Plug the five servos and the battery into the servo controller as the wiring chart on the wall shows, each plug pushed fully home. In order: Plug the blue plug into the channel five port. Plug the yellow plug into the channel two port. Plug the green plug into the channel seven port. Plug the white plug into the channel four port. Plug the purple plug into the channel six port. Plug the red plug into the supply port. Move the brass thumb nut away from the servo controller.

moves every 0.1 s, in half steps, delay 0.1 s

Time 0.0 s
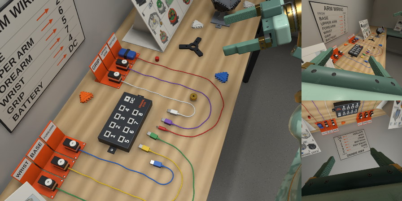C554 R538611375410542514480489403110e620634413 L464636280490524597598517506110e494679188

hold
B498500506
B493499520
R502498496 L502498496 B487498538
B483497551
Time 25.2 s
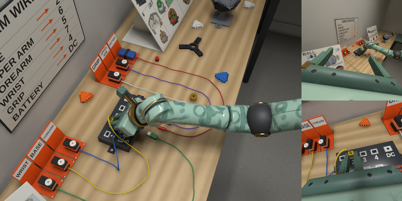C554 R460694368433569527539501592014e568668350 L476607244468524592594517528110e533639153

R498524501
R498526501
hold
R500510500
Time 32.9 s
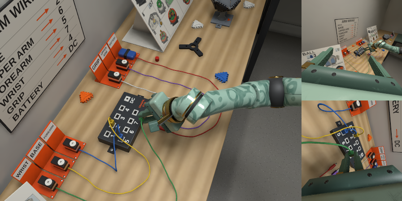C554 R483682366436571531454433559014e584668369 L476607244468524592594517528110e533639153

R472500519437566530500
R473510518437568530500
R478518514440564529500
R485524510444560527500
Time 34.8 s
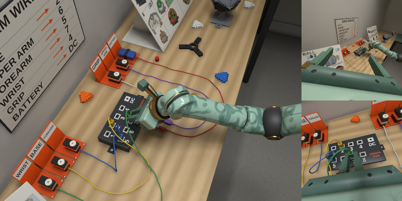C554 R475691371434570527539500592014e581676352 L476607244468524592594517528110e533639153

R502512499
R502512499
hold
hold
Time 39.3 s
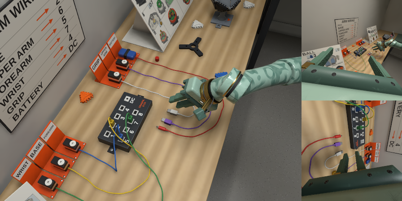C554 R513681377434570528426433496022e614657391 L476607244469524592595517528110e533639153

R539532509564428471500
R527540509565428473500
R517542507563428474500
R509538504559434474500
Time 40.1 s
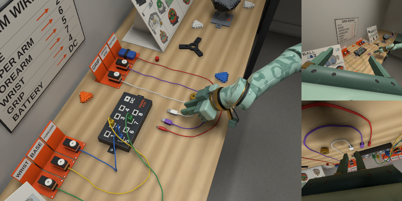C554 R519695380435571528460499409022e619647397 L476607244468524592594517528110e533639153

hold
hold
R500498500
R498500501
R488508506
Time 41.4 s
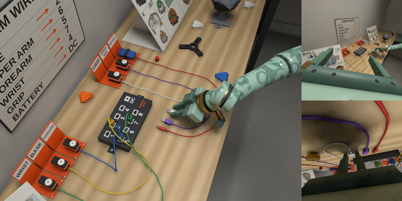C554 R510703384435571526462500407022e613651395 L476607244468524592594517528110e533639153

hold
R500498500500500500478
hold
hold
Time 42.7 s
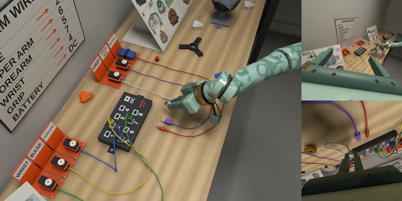C554 R506690384434571526440472425014e611651395 L476607244468524592594517528110e533639153

R461458502439570525500
R456464502435572527500
R452470503435572527500
R449476502435572527500
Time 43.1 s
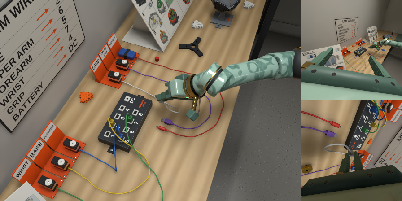C554 R497682384435571527425436486014e602657388 L476607244468524592594517528110e533639153

R447480503438572528500
R446484501438572528500
R445490502436572529500
R443496503436572529500
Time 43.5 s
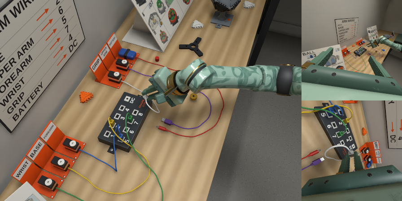C554 R485679384435571527451433555014e589664378 L476607244468524592594517528110e533638153

R445502502436572529500
R446510501436572529500
R448518500436570529500
R455526501441566526500
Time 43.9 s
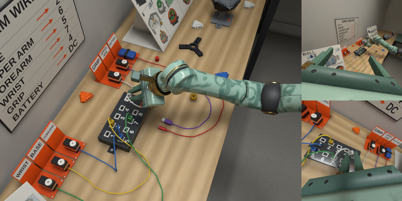C554 R473682384434571527504467594014e578667364 L476607244468524592594517528110e533638153

R464530501448560522500
R478530500464544517500
R489526501477526512500
R496520502490512507500
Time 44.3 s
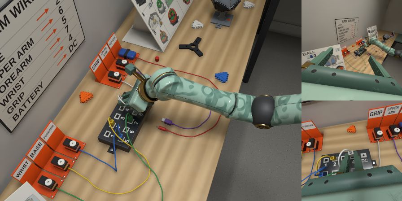C554 R467688384435571528538498593014e573668356 L476607244468524592594517528110e533639153

R498512501
hold
hold
hold
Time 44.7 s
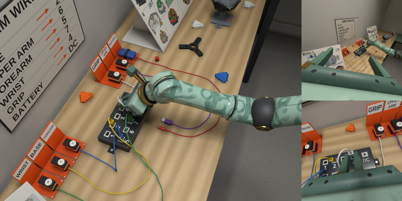C554 R467690384434570528539500592014e573669356 L476607244468524592594517528110e533639153

R503502501498500501500
R503506501
R502510499
R502512499
R502512499
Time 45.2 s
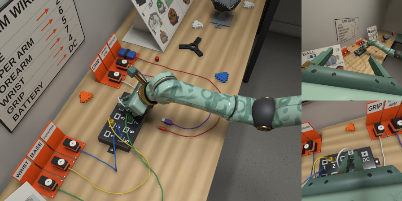C554 R467692385434570528539501592014e574669356 L476607244468524592594517528110e533639153

R500512500
hold
hold
hold
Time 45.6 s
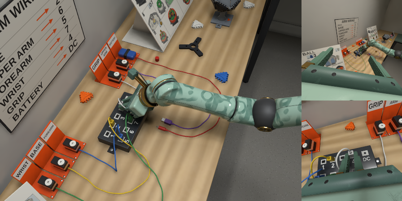C554 R467693384434569528539500592014e574670356 L476607244468524592594517528110e533639153

R501512502
R501520502
R499522503
R499524503
R499526503
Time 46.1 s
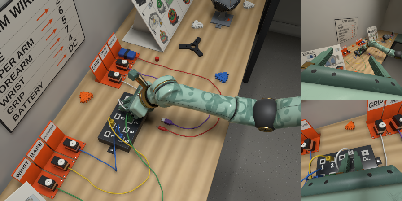C554 R467695384433569528539501592014e574670356 L476606243468524592594517528110e533639153

hold
R501510502
R501504502
R500500500
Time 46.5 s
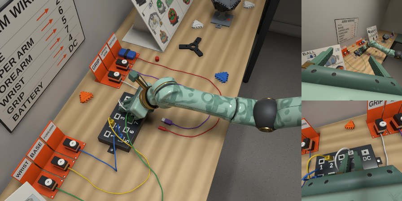C554 R467695384433569528539500592014e575670356 L476607244468524592594517528110e533639153

R500496500
R500498500
hold
R500500500
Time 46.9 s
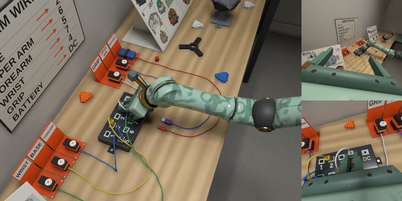C554 R467695385434570528539500592014e574670355 L476607244468524592594517528110e533639153

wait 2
R503500501500500500510
R503500501500500500508
hold
R500498500
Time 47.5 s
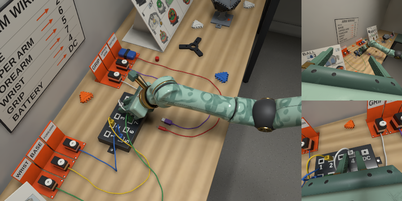C554 R467696385434570528539500592022e574670355 L476607244468524592594517528110e533639153

hold
hold
hold
R508494498
R519486497
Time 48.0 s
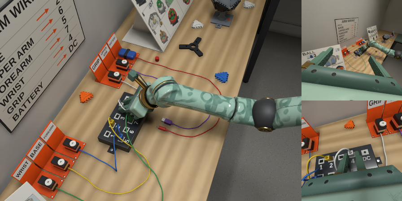C554 R467695385434570528539500592022e574670355 L476607244468524592594517528110e533639153

R534476496
R543470496
R547468496508492498500
R547468496520480492500
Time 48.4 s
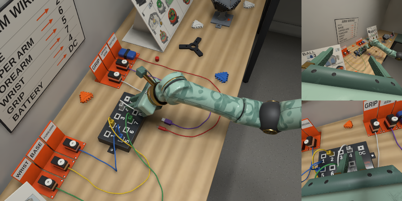C554 R476689383434569528537498593022e581674356 L476607244469524592595517528110e533639153

R548470497536462483500
R549472495551446476500
R552474491560436473500
R554478490564432471500
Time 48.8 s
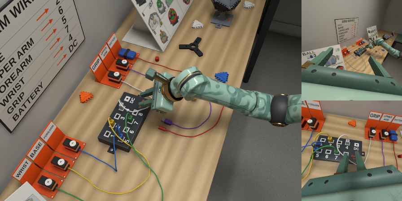C554 R487683382434570529500462592022e590674365 L476607244469524592595517528110e533639153

R554484488566430470500
R554486483565430469500
R554492479565430469500
R553496477565430469500
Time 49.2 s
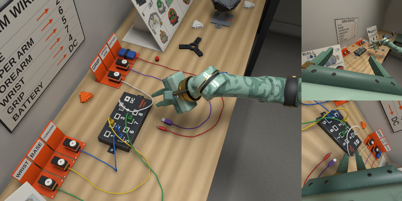C554 R497680379435570530454433558022e598670375 L476607244469524592595517528110e533639153

R551504476565430469500
R550512474565430469500
R544524473565430469500
R541532474565430469500
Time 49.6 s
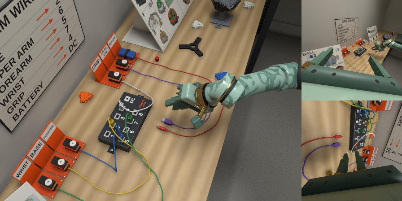C554 R508682374436570531425435491022e607662385 L476607244469524592595517528110e533639153

R530538480562430468500
R519542485560432469500
R512540492557436471500
R505532497551444473500
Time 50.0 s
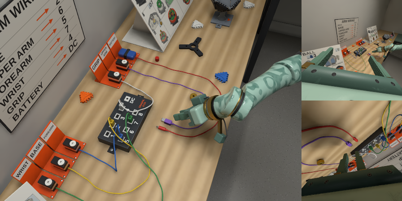C554 R514691370437571531438477425022e610656391 L476607244468524592594517528110e533639153

R502522499537458481500
R499514498523474488500
R500506500511488494500
hold
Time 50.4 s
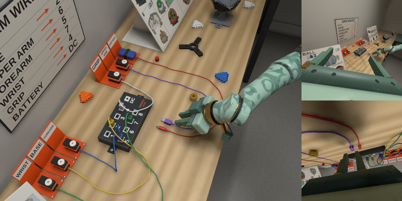C554 R513695370437571532455500411022e609654392 L476607244468524592594517528110e533639153

hold
hold
R489508506
R476518510
R469524514
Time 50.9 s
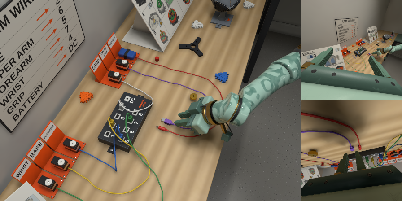C554 R512696371437571532455500411022e607655392 L476607244468524592594517528110e533639153

R470528516
R475526513
R484522508
R492514502
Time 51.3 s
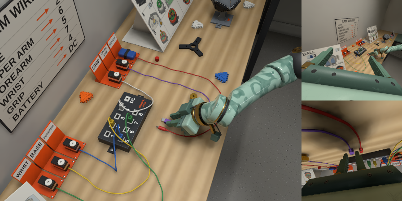C554 R506702374437571532455500411022e605656390 L476607244468524592594517528110e533639153

hold
hold
hold
R503498501500500500478
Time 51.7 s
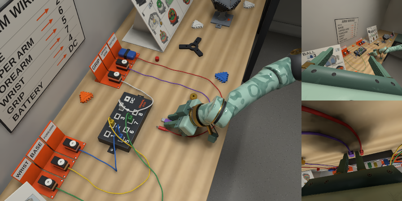C554 R505703374437571532455500411022e604657390 L476607244468524592594517528110e533639153

hold
hold
hold
R500494500
R499486498
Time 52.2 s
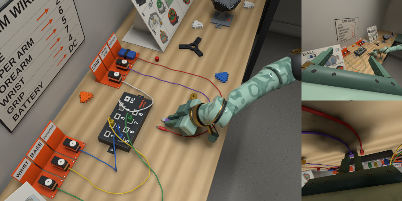C554 R505703374437571532455500411014e604656390 L476607244468524592594517528110e533639153

R497476499495506503500
R495464498488514506500
R489456497475528513500
R484456495459546521500
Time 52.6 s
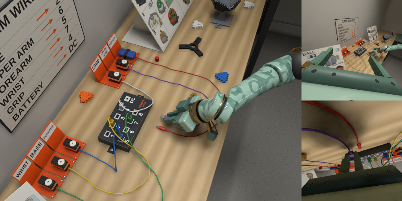C554 R504696373437571531445488417014e603656390 L476607244468524592594517528110e533639153

R477460494447560528500
R473462491441566530500
R470466491439568530500
R466470491437570530500
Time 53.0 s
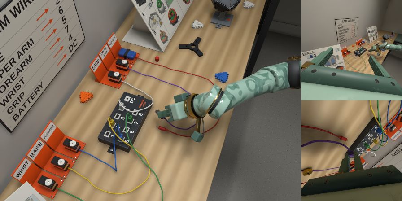C554 R498688372436571531423446464014e599663383 L476607244468524592594517528110e533639153

R462474488437570530500
R460476487438570532500
R460482487438568532500
R460488487437568530500
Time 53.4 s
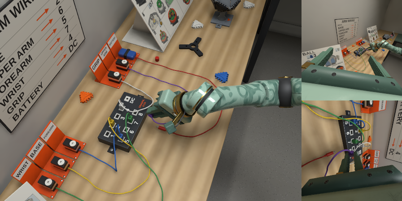C554 R489683369435570530438429534014e591671371 L476607244468524592594517528110e533639153

R457490486436568529500
R456494485436568529500
R456502485437570530500
R459508485437570530500
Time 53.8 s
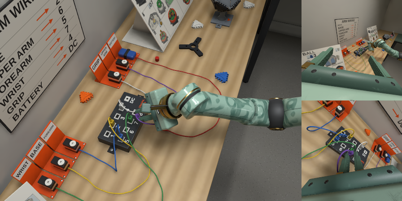C554 R481682366435571528477446581014e584674359 L476607244468524592594517528110e533638153

R462514488440566529500
R468522490444560527500
R478524491455548521500
R486524494469534514500
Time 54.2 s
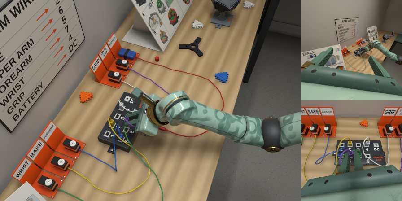C554 R473686364434570528527488595014e577676343 L476607244468524592594517528110e533638153

R492518497484518508500
R497512499495506503500
R500506500
hold
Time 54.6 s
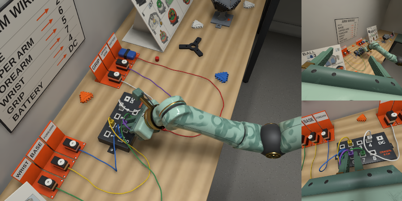C554 R471690363434570528539500592014e576676339 L476607244468524592594517528110e533639153

hold
hold
R500502500
R500506500498500501500
R500510500
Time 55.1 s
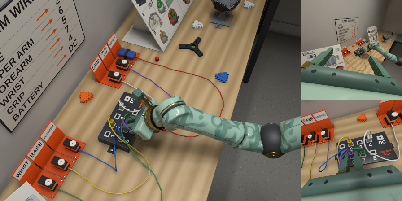C554 R471691363434570528539500592014e576676339 L476607244468524592594517528110e533639153

R502512499
R502512499
R500510500
R502508499
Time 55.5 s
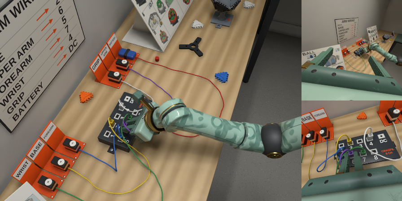C554 R471693363434570528539501592014e577677339 L476607244468524592594517528110e533639153

hold
hold
R500506500
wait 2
R500512500
R500518500
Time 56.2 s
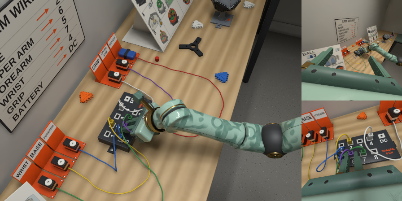C554 R471693363434569528539501592014e577677339 L476607244468524592594517528110e533639153

R500522500
R498526501
R498526501
hold
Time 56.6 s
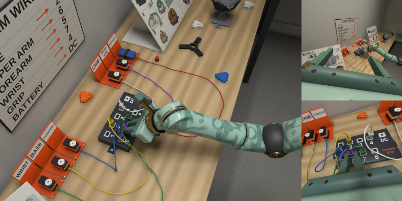C554 R471695363433569528539501592014e578677339 L476607244468524592594517528110e533639153

R500512500
R500504500
R500500500
R500498500
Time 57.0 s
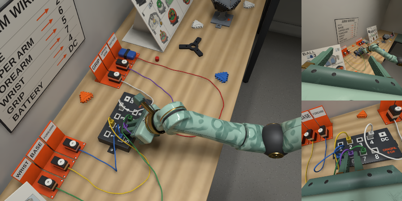C554 R471695363433569528539500592014e578678339 L476607244468524592594517528110e533639153

hold
R502500499500500500500
hold
hold
